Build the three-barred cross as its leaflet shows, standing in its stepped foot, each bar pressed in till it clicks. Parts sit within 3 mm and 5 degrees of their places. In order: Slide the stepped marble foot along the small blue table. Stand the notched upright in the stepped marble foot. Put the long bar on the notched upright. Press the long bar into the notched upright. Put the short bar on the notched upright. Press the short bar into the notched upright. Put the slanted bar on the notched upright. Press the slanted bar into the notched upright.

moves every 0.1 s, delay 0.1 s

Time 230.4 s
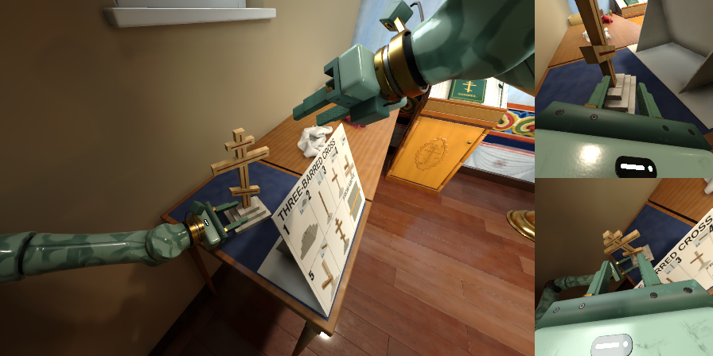C541 R517536332444564553582539541046e612529283 L481613341573525563556530423046e383567277

L491494505496501488500
L492492507496502488500
L493488508496504486500
L499483509497505486500
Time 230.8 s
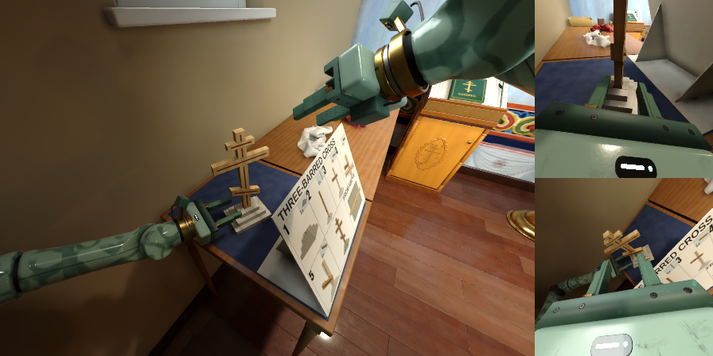C541 R517536332444564553582539541046e612529283 L477611344578515560559513420046e381574270

L506480512498505489500
L514483515499504493500
L519491515499502497500
L520498513
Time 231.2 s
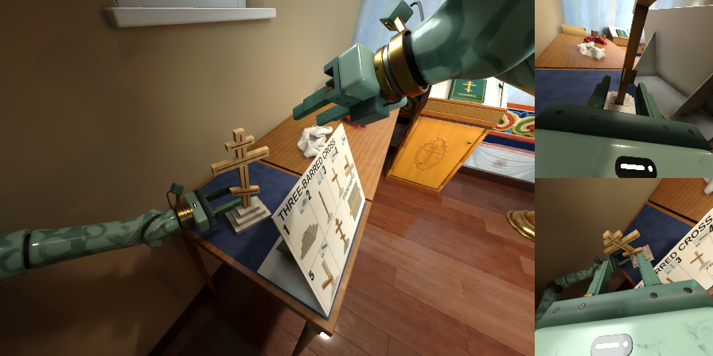C541 R517536332444564553583539541046e612529283 L479604349584504554554501416046e384568278

L517500510
L511500507500499500500
hold
L501500500
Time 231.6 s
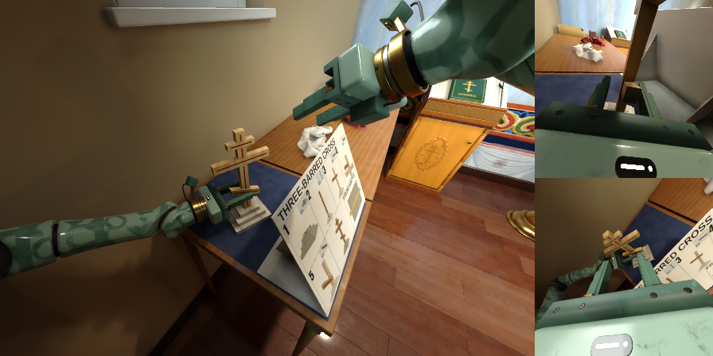C541 R517536332444564553583539541046e612529283 L486603354584504554554500416046e390570282

hold
L500499499500500500460
L500499500500500500460
L500499500500500500460
